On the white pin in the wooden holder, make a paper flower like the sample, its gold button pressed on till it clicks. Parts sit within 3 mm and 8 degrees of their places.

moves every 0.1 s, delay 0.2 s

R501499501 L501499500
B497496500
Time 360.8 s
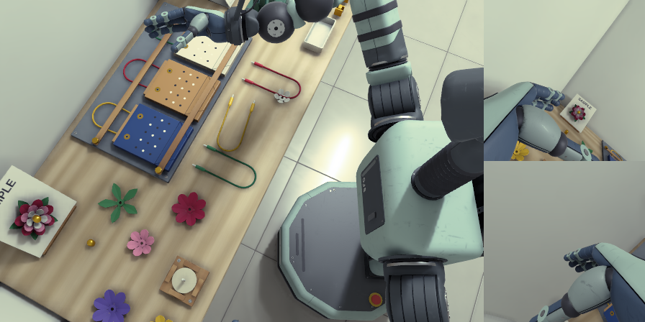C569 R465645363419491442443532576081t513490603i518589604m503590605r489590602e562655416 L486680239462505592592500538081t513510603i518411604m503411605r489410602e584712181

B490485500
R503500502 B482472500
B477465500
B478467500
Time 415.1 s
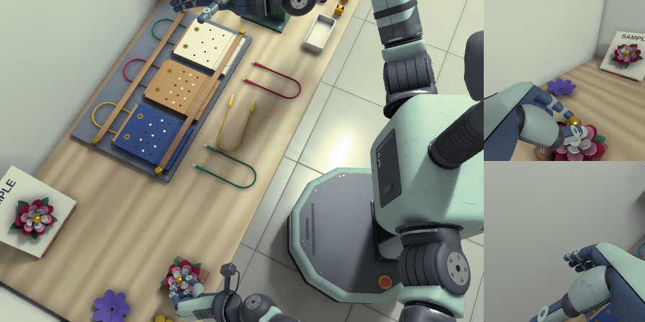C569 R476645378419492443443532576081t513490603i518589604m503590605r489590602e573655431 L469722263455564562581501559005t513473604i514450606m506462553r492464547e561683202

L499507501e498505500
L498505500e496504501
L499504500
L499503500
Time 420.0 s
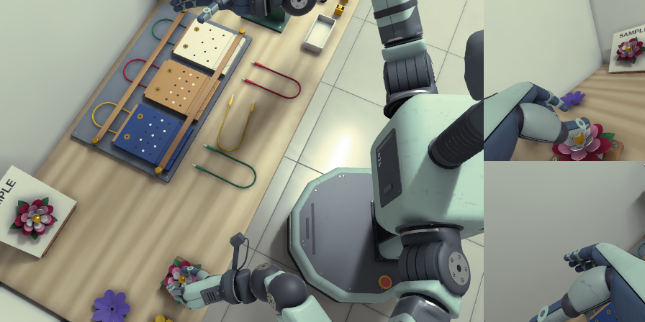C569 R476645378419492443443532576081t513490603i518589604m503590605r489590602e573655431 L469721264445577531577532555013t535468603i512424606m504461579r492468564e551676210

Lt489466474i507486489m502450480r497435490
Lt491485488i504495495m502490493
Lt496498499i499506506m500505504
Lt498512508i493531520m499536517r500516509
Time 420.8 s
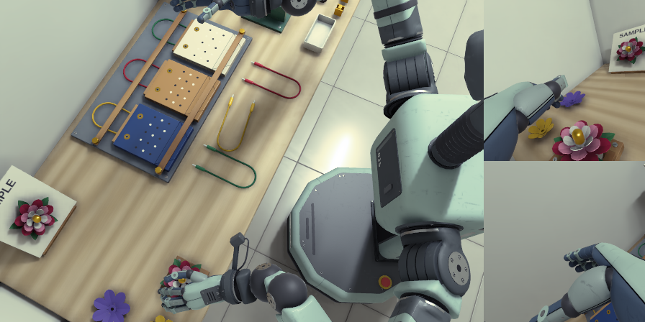C569 R476645378419492443443532576081t513490603i518589604m503590605r489590602e573655431 L469721264445577531577532555000t543429573i514423607m503432602r487423601e551676210

Lt488516495i500506498
Lm500501495
L501500500i500501500m500500495r500500497
L501504500t498502499i501504499
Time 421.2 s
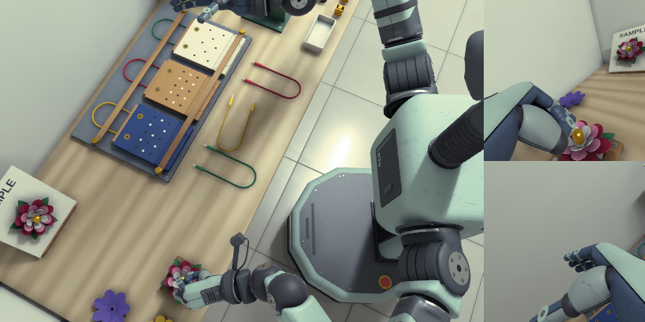C569 R476645378419492443443532576081t513490603i518589604m503590605r489590602e573655431 L469721264445577531577532555000t520461569i514457605m505463567r492467557e551676210

L501508499i501504499
L501509499i500502499
L501507499
L501507500
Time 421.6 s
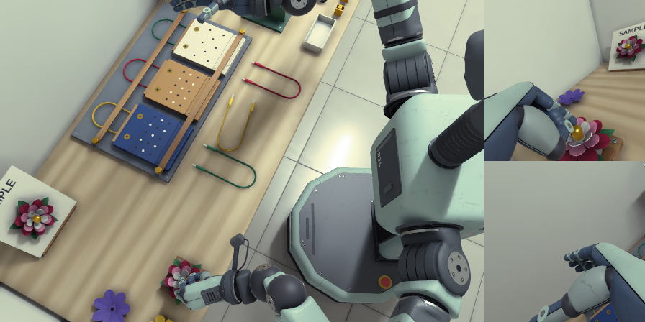C569 R476645378419492443443532576081t513490603i518589604m503590605r489590602e573655431 L469723264445578531577532555000t518463567i515460604m505463562r492467555e551677210

L501509500i500498501
L501513500i499497501
L501515500
L501518500i500504499
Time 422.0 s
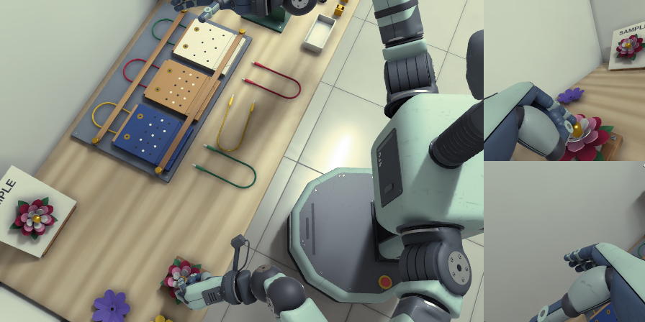C569 R476645379419491443443532576081t513490603i518589604m503590605r489590602e573655431 L469724264444577531576533556000t517463567i514458605m505463562r492467555e551678209

L500520500i500502499
Li500503499
L500521500i500505498
Li501507498
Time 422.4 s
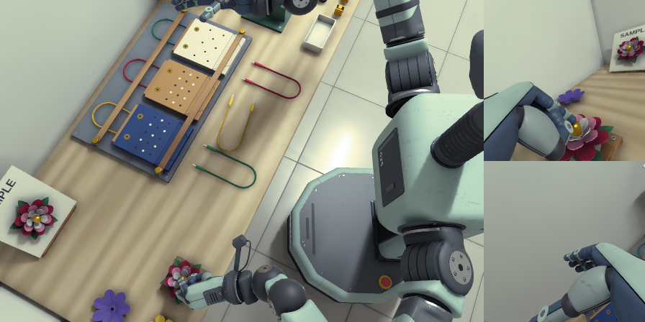C569 R477645379419491443443532576081t513490603i518589604m503590605r489590602e573655431 L470725264442575532575535556000t517463567i514456606m505463562r492467555e551679209

hold
L500519500i501508497
L500511500
L500503500i500508497e498499502
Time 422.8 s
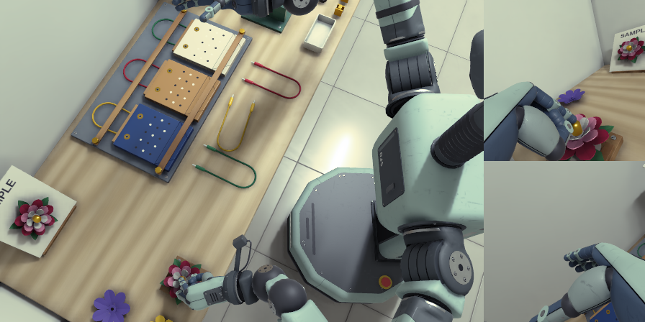C569 R477645379419491443443532576081t513490603i518589604m503590605r489590602e573655431 L470725264442575532575535556000t517463567i515456606m505463562r492467555e551679209

L501493499502501496500i500507498
L504483498505501496500
L512475492510501497500i501505498
L521475484513501497500i500499500
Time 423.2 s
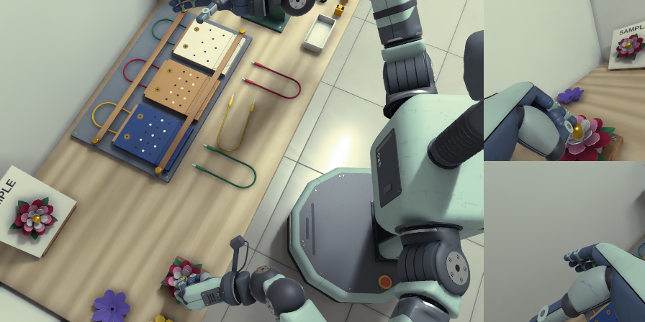C569 R475646379418492443443532576081t513490603i518589604m503590605r489590602e573655431 L469723264446577533577530556000t517463567i515461604m505463562r492467555e552679209

L527478478516502497500i499497501
L529480476517502497500i499495502
L527482477515502497500i499496501
L525484480513502498500i500499500
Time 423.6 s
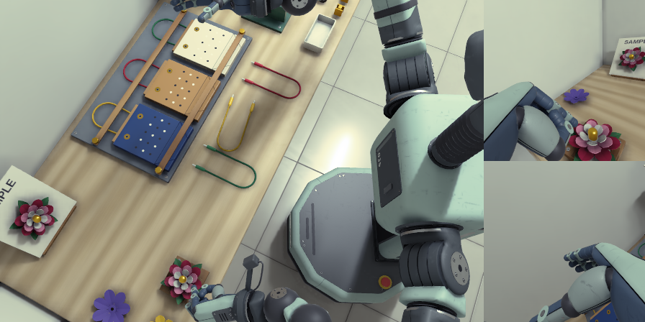C569 R476645378419491443443532576081t513490603i518589604m503590605r489590602e573655431 L478713258449571549579515559000t517464568i515462604m505463562r492467555e565681201

L519488485510502498500
L513492489507501498500
L507496495504500499500i500499501
hold
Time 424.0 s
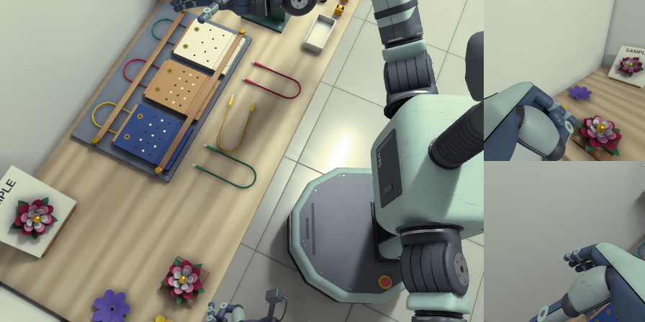C569 R476645378419492443443532576081t513490603i518589604m503590605r489590602e573655431 L487707250453562562581502559000t517463568i515460604m505463562r492467555e580690195

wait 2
L501499500t500499502i500498501m500500501
Lt499501515i499486503m499499510r500501504
Lt497516532i500469503m499492527r499498522
Lt496536534i502461500m498468539r498476543
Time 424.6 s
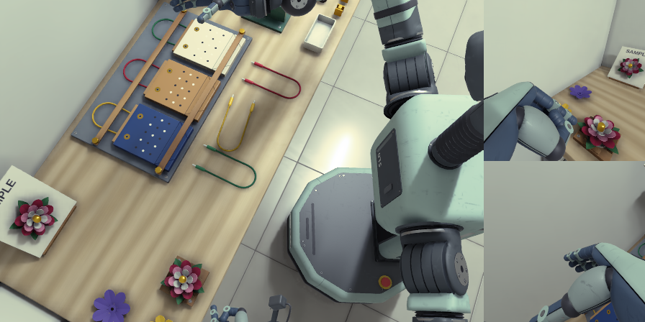C569 R476645378419492443443532576081t513490603i518589604m503590605r489590602e573655431 L488707250453561564581501559000t517463568i515459605m505463562r492467555e582692195

Lt497544521i504465497m499450531r498452541
Li502479496m499456515r499451524
Lt499517498i502489497m500477502r500470506
Lm500491499r500485498
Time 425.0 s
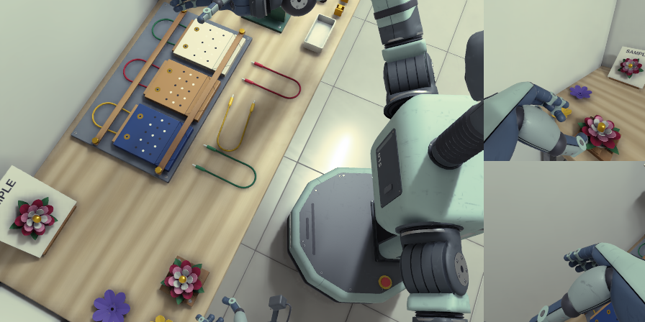C569 R476645378419492443443532576081t513490603i518589604m503590605r489590602e573655431 L488707250453561564581501559052t513493606i516422607m504436603r490447598e582692195

Lr500491498
hold
hold
hold
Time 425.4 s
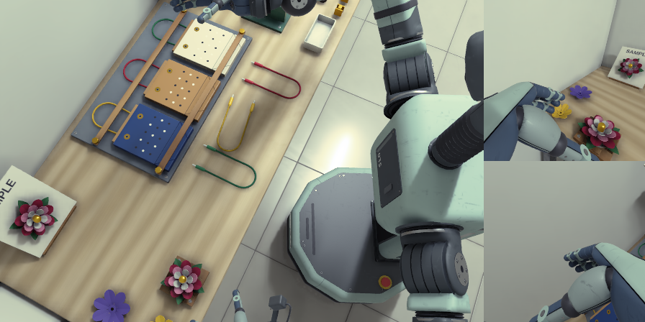C569 R476645378419492443443532576081t513490603i518589604m503590605r489590602e573655431 L488707249453561564581501559081t513510603i518412604m503411605r490413603e582692195

hold
hold
hold
hold
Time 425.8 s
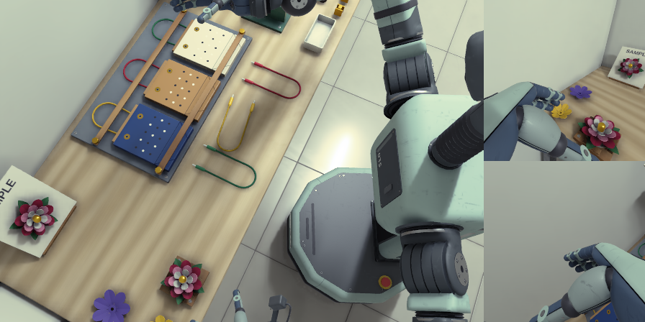C569 R476645378419492443443532576081t513490603i518589604m503590605r489590602e573655431 L488707250453561564581501559081t512510603i518412604m503410605r490410602e582692195

hold
hold
hold
hold
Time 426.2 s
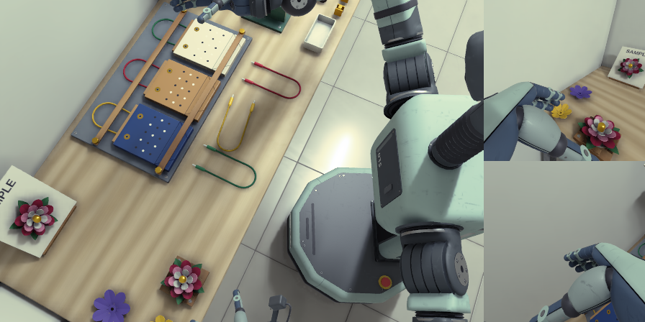C569 R476645378419492443443532576081t513490603i518589604m503590605r489590602e573655431 L488707250453561564581501559081t512510603i518412604m503410605r490410602e582692195

done
